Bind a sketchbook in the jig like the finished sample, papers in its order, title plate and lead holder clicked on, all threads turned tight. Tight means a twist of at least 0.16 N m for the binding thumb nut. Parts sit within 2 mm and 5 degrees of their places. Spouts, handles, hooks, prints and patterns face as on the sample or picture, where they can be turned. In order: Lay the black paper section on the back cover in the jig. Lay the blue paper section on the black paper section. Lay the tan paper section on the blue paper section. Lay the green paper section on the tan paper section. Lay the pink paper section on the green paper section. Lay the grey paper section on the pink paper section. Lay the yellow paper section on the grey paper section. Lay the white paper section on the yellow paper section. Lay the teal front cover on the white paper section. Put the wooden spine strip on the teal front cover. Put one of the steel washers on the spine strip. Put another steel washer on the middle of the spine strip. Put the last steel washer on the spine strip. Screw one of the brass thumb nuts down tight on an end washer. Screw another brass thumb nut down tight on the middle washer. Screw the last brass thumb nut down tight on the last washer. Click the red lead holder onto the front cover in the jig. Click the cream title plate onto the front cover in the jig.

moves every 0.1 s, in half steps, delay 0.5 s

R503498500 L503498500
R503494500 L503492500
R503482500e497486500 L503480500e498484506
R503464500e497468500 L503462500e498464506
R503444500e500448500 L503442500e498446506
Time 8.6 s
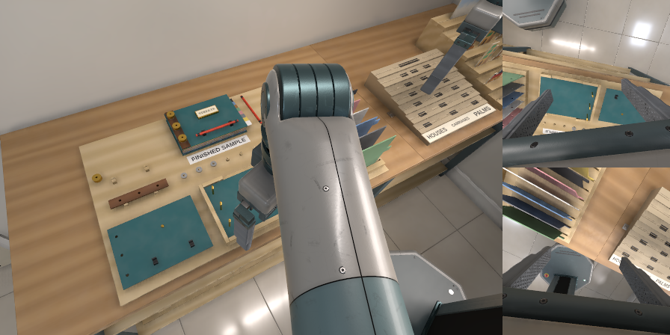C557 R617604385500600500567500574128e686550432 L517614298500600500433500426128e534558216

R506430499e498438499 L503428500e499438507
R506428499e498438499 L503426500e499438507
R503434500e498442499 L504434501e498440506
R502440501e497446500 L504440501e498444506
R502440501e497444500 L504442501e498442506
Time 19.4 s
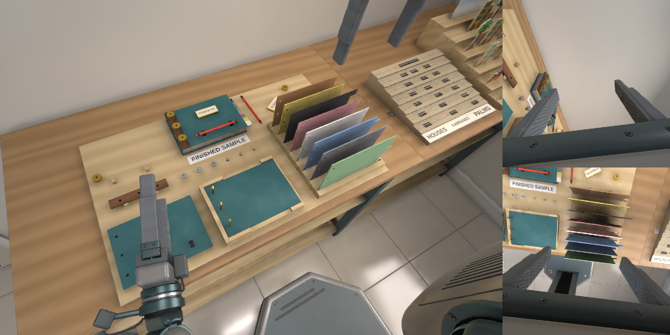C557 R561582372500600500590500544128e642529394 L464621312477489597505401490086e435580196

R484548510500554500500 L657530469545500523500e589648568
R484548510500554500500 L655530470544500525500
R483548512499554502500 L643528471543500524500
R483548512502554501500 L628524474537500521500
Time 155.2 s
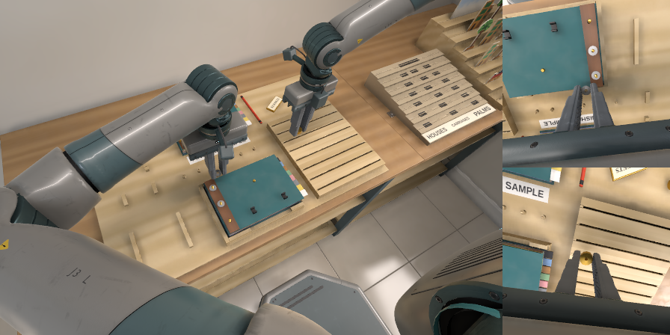C557 R543653380500600500583500555023e615543396 L490650336500600501412500452017e435582270

L508506481
hold
hold
hold
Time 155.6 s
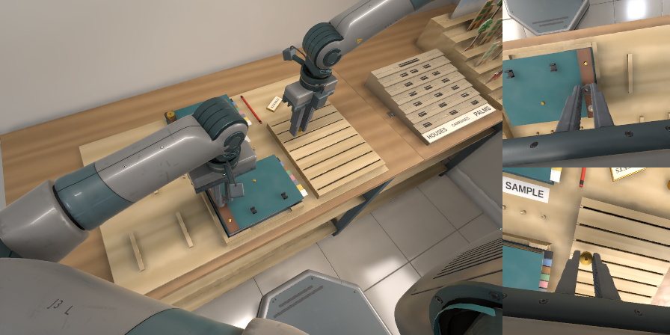C557 R543653380500600500583500555023e615543396 L494653320500600501412500452017e432584261

L506500492
L510500485
L513502477
L516502474
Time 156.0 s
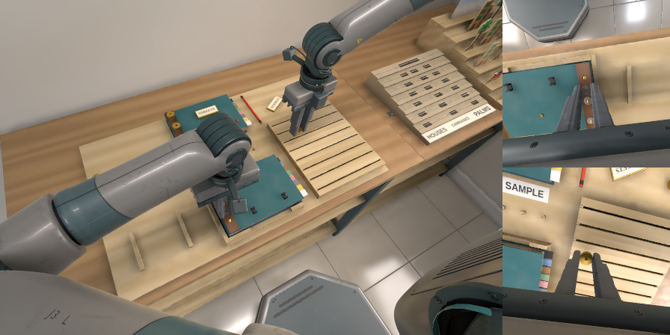C557 R543653380500600500583500555023e615543396 L495654317500600500412500452017e432584260

L513502477
L510502485
L506506492
L504508498
L503508500
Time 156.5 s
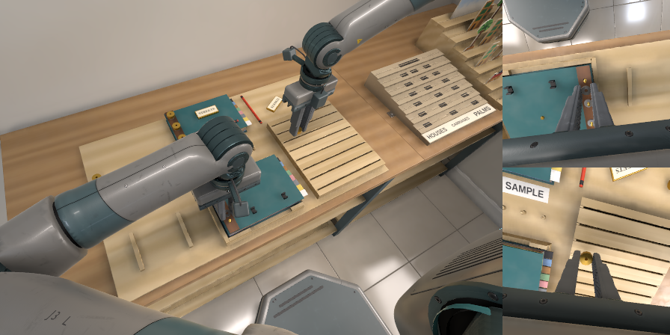C557 R543653380500600500583500555023e615543396 L496655315500600500412500452017e432585259

L503506500
hold
hold
L501500498
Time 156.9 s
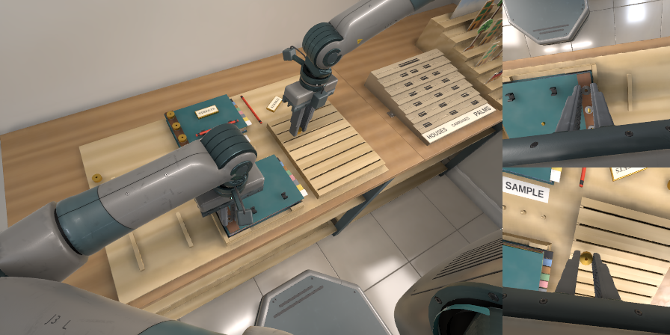C557 R543653380500600500583500555023e615543396 L497655312500600500412500452017e432586258

hold
hold
hold
L503504500
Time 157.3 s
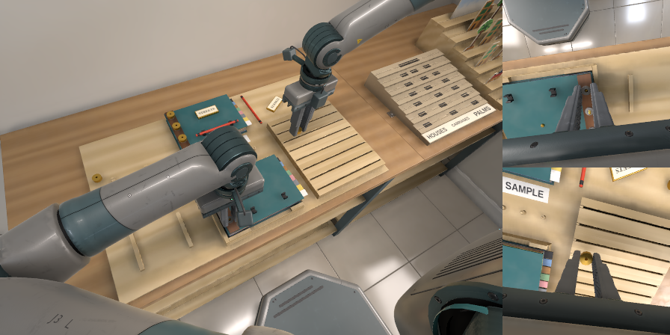C557 R543653380500600500583500555023e615543396 L498657312500600500412500452017e432586258

L503508500
L503510500
L503508500
hold
L503502500500502500510
L502500497500502500509
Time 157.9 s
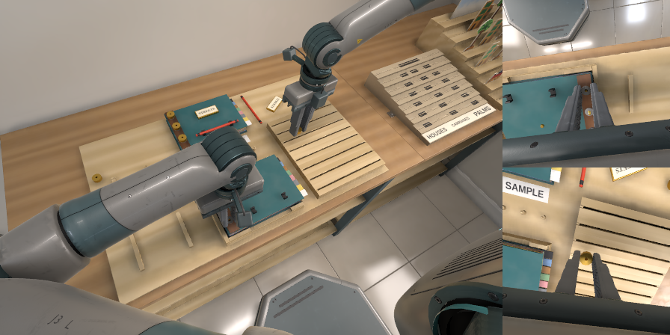C557 R543653380500600500583500555023e615543396 L497657312500600500412500452017e433587258

hold
hold
L503498500
hold
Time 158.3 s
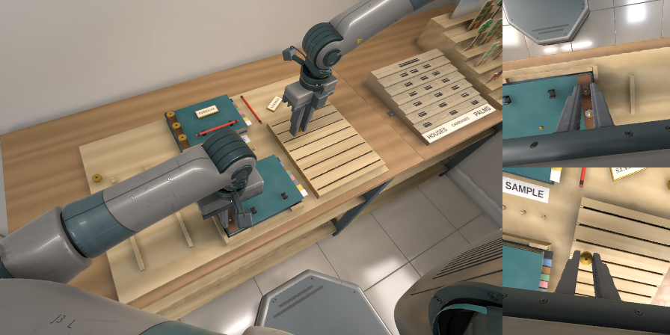C557 R543653380500600500583500555023e615543396 L497659312500600500412500452027e433588258

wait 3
L498478499
L492460501500498500500
L470452509500494500500
R501498498 L445456518500490500500
R493494492 L415470530500486500500
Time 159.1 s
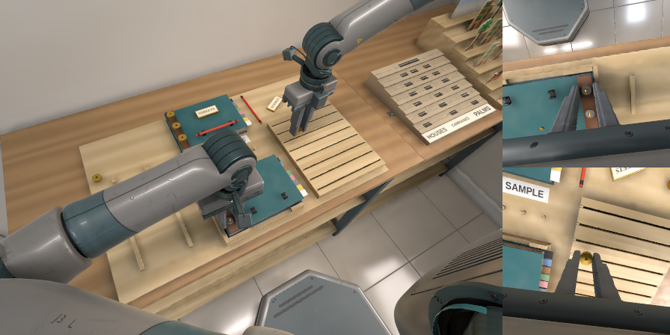C557 R543653380500600500583500555023e615543396 L498659312500600500412500453026e433588258

R480490484 L392484536500482500500
R455488464 L375492541502480501500
R429492448 L368496543502478501500e487470464
R408496432 L365498544502478501500
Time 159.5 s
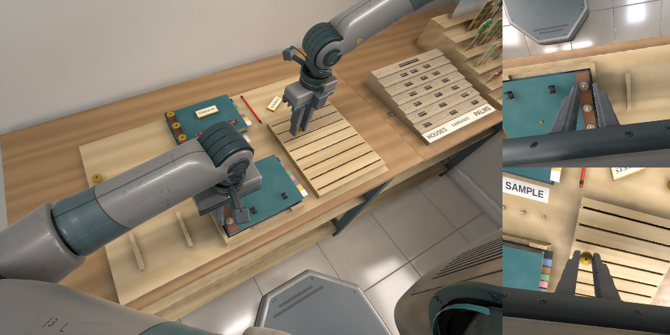C557 R543653380500600500583500555023e615543396 L494653314500600500413500451026e431584257

R396498422 L364496545502478501512
R388498416e382514455 L364496545502478501500
R386498415e379514447 L364496545500478503500
R386498415 L367498545500478503500
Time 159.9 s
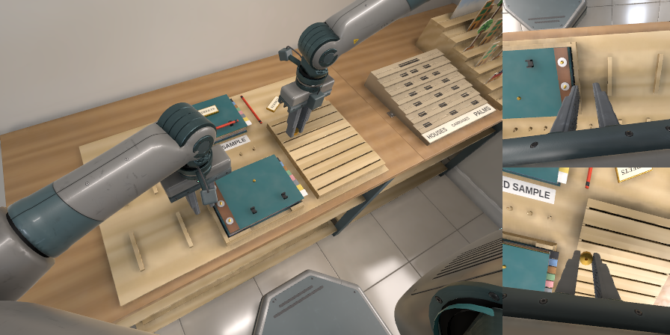C557 R537652376500600500583500555023e610543395 L477651320500600500418500442026e429579250

R386498415 L367500545500478503500
R386498415 L367508545502478501500
R386498415 L367520545502478501500
R386500415 L367540545502478501500
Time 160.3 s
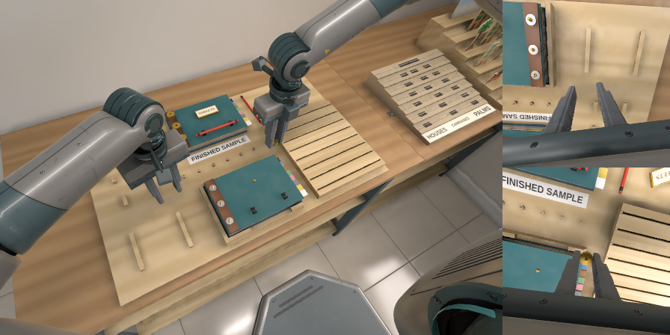C557 R521652365501600500583500555023e592545389 L456651327501600500425500433038e427576247

R390504417 L367556545500478503500
R402506427 L371564546500478503500e521524573
R422508440 L378566541500478503500
R450504460 L401556534500482503500
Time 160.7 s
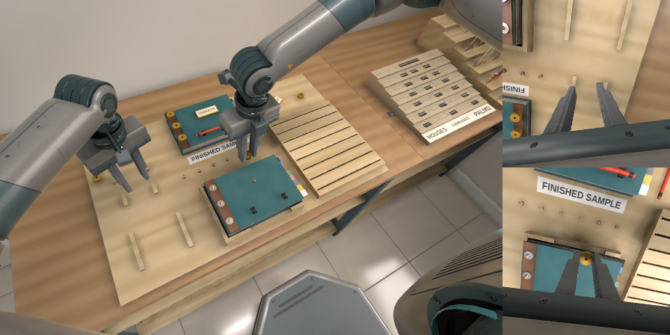C557 R503652352501600500583500555023e575548379 L435652334501600500434500425038e428575250

R475502477 L430542524
L460526514
L482512506502496504500
R501498498
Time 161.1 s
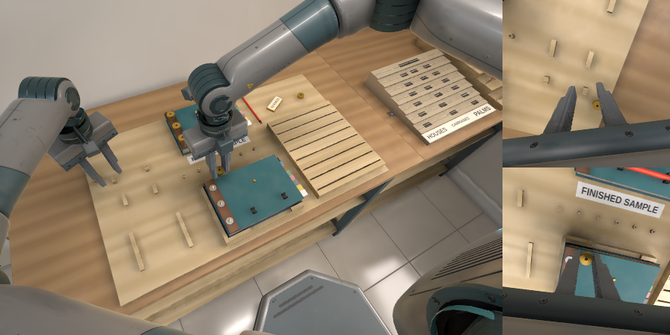C557 R486653341501600500583499555023e561553368 L415662342501600500443500418038e430579259

hold
hold
hold
hold
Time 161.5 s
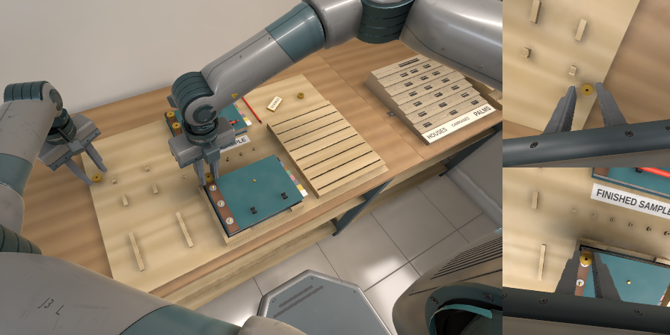C557 R483653338500600500583500555023e558554365 L405667345501600500447500415038e433581266

hold
L506496499
hold
hold
hold
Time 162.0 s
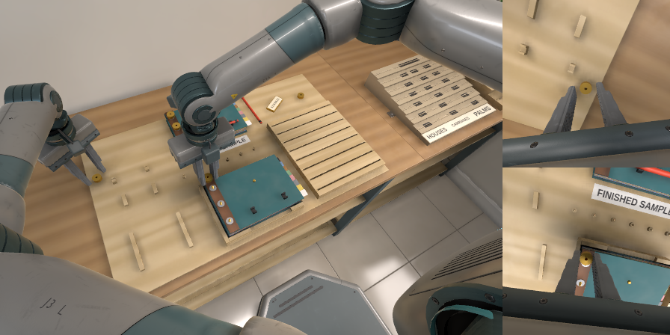C557 R483653338500600500583500555023e558554365 L405668345500600500448500415038e433581266

R509498495
R513498487
R519498479
R523500475e497494500
R519500479
R514502486
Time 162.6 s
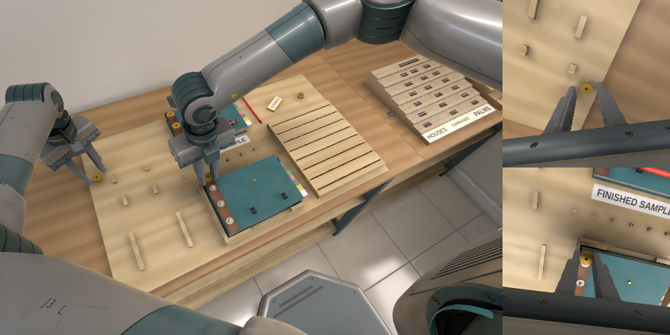C557 R483653338500600500583500555023e558554365 L405668345500600500448500415038e433581266

R508506493
R505508497
R504512498
R504514498
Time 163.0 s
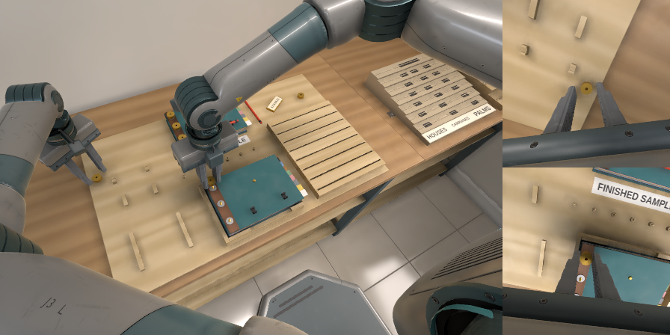C557 R485654335500600500583500555023e558553365 L405667345500600500448500415038e433581266

R503512500
R503510500
hold
R503502500
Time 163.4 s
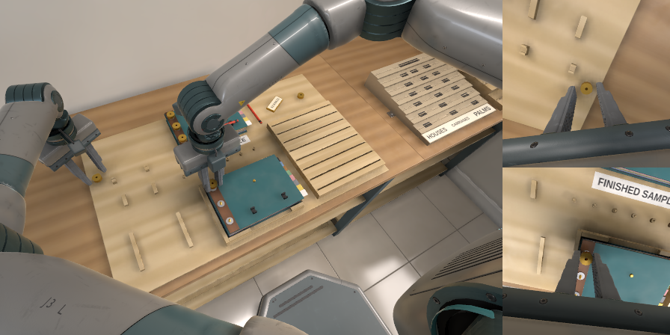C557 R486655334500600500583500555023e558553365 L405668345500600500448500415038e433581266

hold
hold
R503500500502464501510
R503500500502430501508
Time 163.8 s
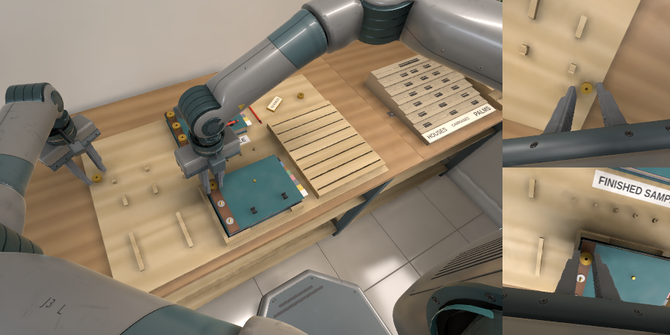C557 R486657334500600500583500555023e558555365 L405668345500600500448500415038e433581266

R503500500500398500500
R503498500500386500500
R504498498500382500500
R504498498500380500500
R504498498500380500500
R503496500500384500500e495508496
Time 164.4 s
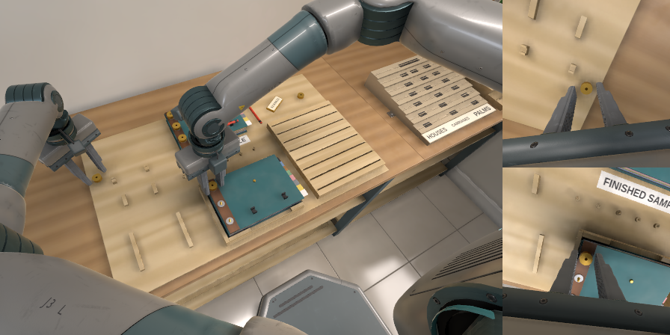C557 R486657334500600500571500571031e558555365 L405668345500600500448500415038e433581266

R502496501502414501500
R502496501502456501483
R502496501502524501500
R503496500500584500500
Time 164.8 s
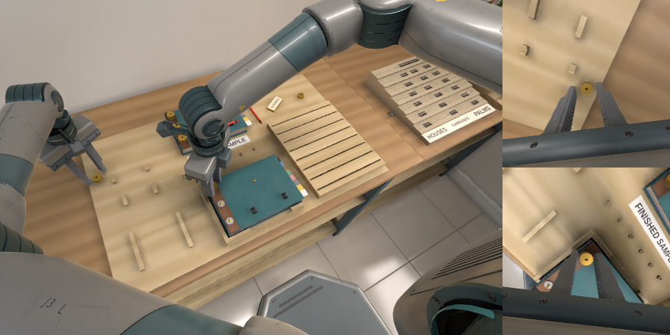C557 R486657334500600500517500599031e559557365 L405668345500600500448500415038e433581266

R503496500500628500500
R503496500500648500491
R503496500500656500500e495490493
R503496500500658500500
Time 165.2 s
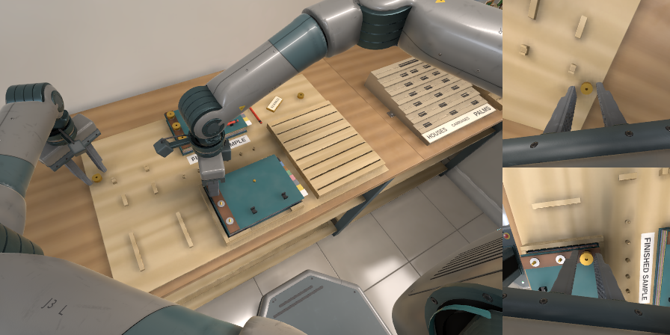C557 R486657335500600500475500597021e559557366 L405668345500600500448500415038e433582265

R503498500500658500500
R503498500500658500500
R503498500500658500500
R503498500500658500500e492488494
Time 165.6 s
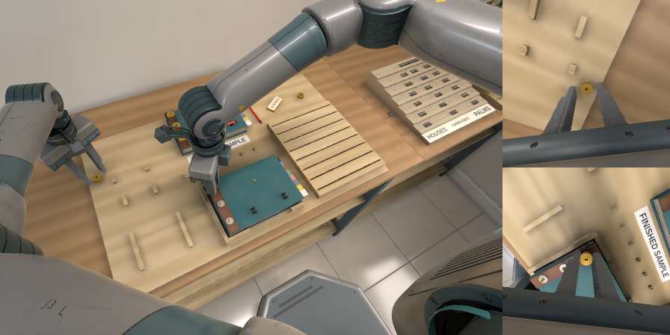C557 R486657335500600500536500593021e558556365 L405667345500600500448500415038e433581265

R503498500500660500500
R504498501500660500500
R504498501502660501500
R504498501502658501500
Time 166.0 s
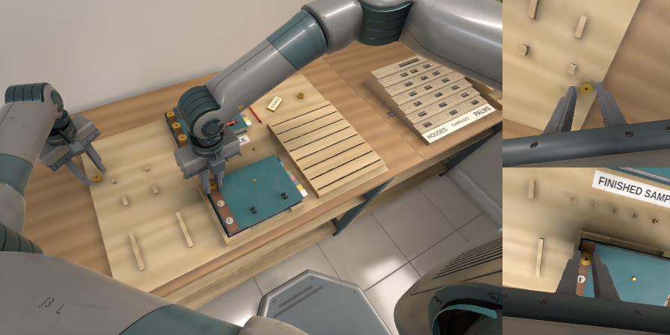C557 R486657335500600500593500537021e557554364 L405668345500600500448500415038e433581266

R506498499500658500500
R506498499500658500500e492480488
R506498499500660500500
R506498499500660500500
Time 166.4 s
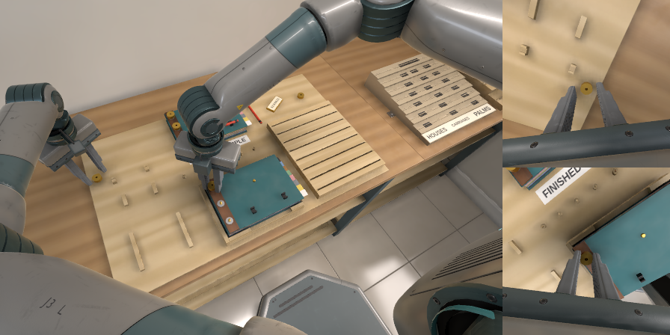C557 R485657335500600500590500456021e557552363 L405668345500600500448500415038e433581266

R506498499500660500500
R506498499500658500500
R506498499500658500500
R506498499500658500500
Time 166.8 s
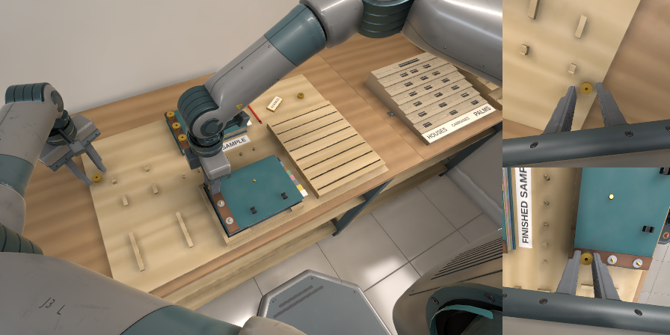C557 R485657335500600500528500404021e555549362 L405668345500600500448500415038e433581266

R504498498500660500500
R504498498500660500500
R504498498500660500500
R504498498500658500500e479474468
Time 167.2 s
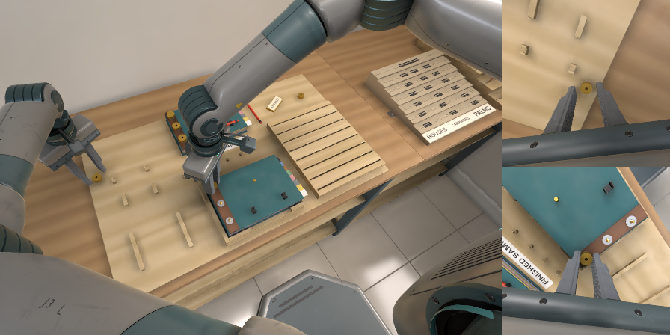C557 R485657335500600500447500415021e554545360 L405668345500600500448500415038e433581266

R504498498500658500500
R504498498500650500500
R504498498500612500500
R504498498500568500500
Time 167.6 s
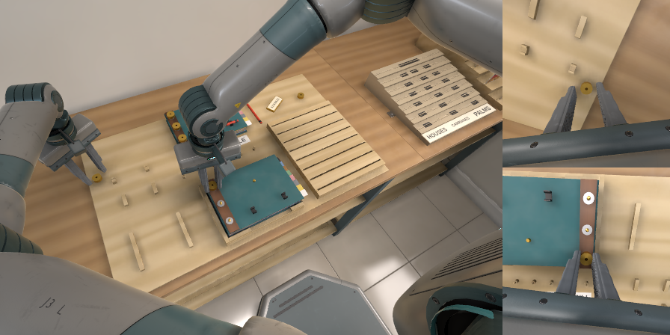C557 R486657335500600500402500483021e552541357 L405668345500600500448500415038e433581266

hold
hold
hold
hold
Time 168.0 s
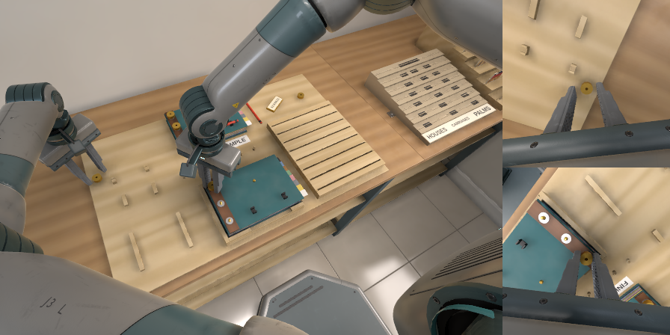C557 R486657335500600500420500560021e550535352 L405668345500600500448500415038e433581266

R504498498500454500510e515548535
R502498497500408500500e536584564
R503498500500368500500e549622583
R502498504500352500500e542616566
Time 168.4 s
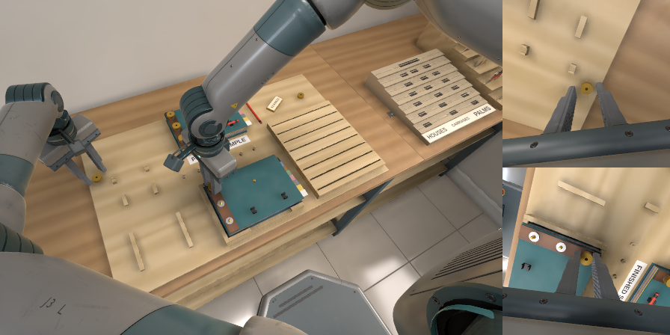C557 R486657335500600500433500575021e549535352 L405668345500600500448500415038e433581266

R501498506502348501500
R502498504502346501500
R501498498502344501500
R503498500500342500500
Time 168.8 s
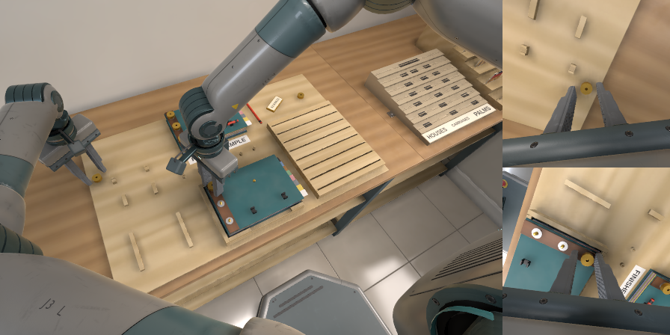C557 R486657334500600500417500555031e553543359 L405668345500600500448500415038e433581266

R503498500500342500500
R503498500500342500500
R503498500500342500500
R502498497500342500500
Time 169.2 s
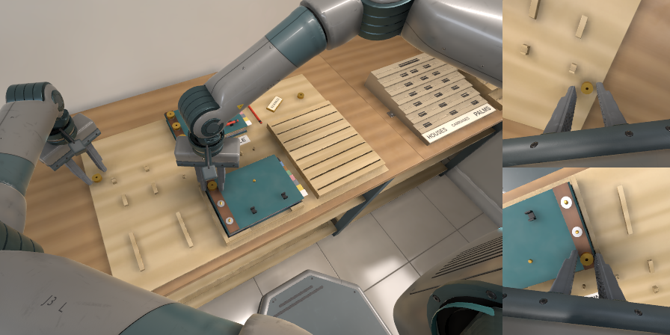C557 R486657335500600500402500479031e557553364 L406668345500600500448500415038e433581266

R504498498500342500500
R504498498500342500500
R503498500500342500500
R503498500500342500500
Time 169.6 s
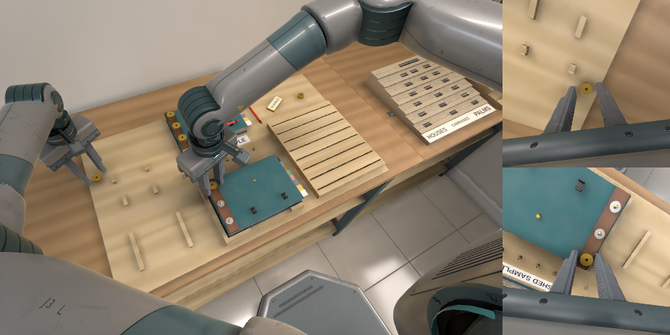C557 R486657335500600500450500413031e558556365 L405668345500600500448500415038e433581266

R503498500500342500500
R503498500500342500500
R503498500500342500500
R503498500500342500500
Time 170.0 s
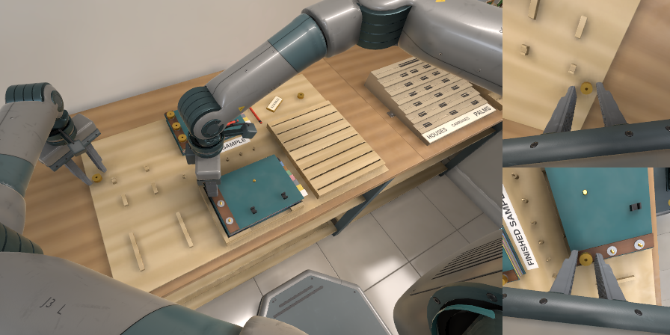C557 R486657335500600500530500405031e558557365 L405668345500600500448500415038e433581266

R503498500500342500500
R503498500500342500500e494504495
R501498498500342500500
R501496498500342500500
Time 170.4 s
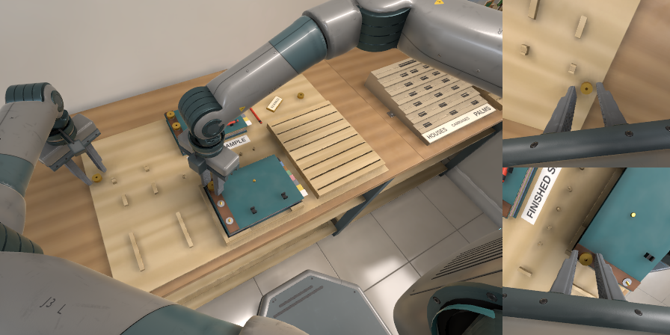C557 R486657335500600500591500458031e559559366 L405668345500600500448500415038e433581266

R502496497500342500500
R504498498500344500500
R503498500500344500500
R503498500500350500500
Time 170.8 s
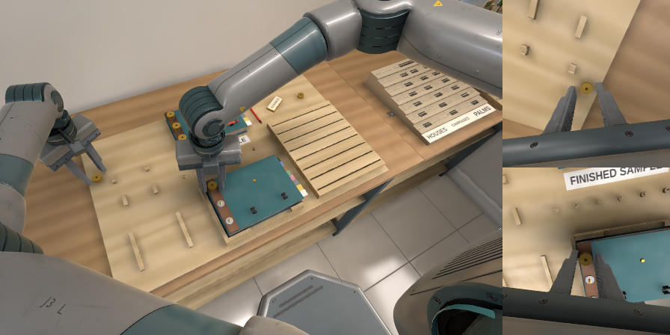C557 R486657335500600500592500539031e559559366 L405668345500600500448500415038e433581266

R503498500502388501500
R503498500502440501483
R504498498502516501500
R503498500500580500500
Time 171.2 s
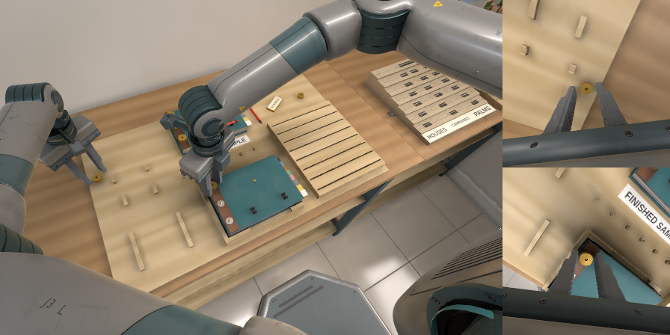C557 R486657335500600500534500594031e559560366 L405668345500600500448500415038e433581266

R503498500500626500500
R503498500500648500500e492496494
R503498500500656500500
R503498500500658500500
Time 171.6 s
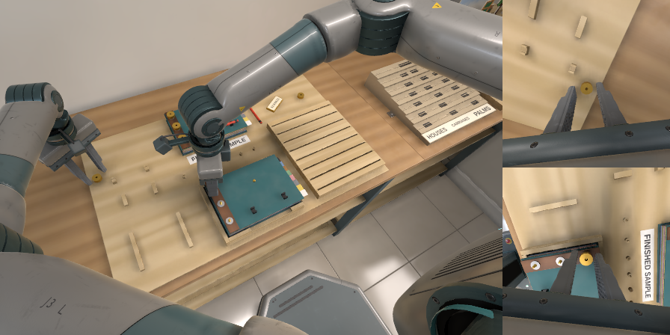C557 R486657335500600500479500598023e560561366 L405668345500600500448500415038e433581266

R503498500500658500500
R503498500500658500500
R503498500500658500500
R503498500500660500500
